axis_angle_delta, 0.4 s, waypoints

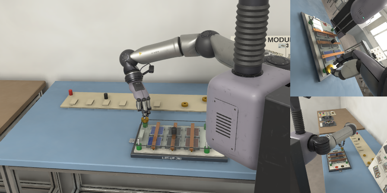R 487 -52 78, -3 1 -100, -94 35 3, 12, tips 13 26 104, 20 50 105, 5 50 105, -8 33 55. Base. Camera -361 643 694, 69 -57 -45, -65 -75 -5

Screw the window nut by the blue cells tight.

position: 0.0 0.0 0.0; rotation: -0.77 0.63 -0.04 0.1; gripper: 0.0; thumb: 0.0 0.5 0.0; index: 0.0 -0.6 0.0; middle: 0.0 -0.8 0.1; ring: 0.0 0.0 0.0
base: 0.0 0.0 0.0
